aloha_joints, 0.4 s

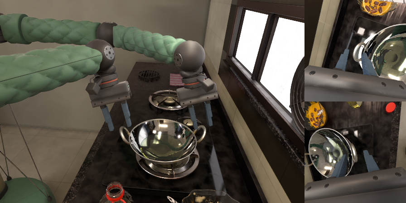R joints 94 37 -94 108 -108 92 -31, 802 -125 146, 30 -19 -93, -94 -23 -26, 44. L joints 89 12 -86 59 81 -72 -30, 1050 -66 146, 30 -19 -93, -94 -22 -26, 34. Torso joints 662. Camera 976 -611 499, -14 87 -47, 98 17 3
[1.551, 0.205, -1.495, 1.033, 1.410, -1.261, -0.532, 0.31, 1.643, 0.651, -1.636, 1.880, -1.892, 1.611, -0.545, 0.40, 0.662]

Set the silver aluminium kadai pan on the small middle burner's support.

[1.521, 0.180, -1.491, 0.984, 1.398, -1.233, -0.556, 0.00, 1.613, 0.654, -1.652, 1.864, -1.930, 1.578, -0.550, 0.03, 0.661]
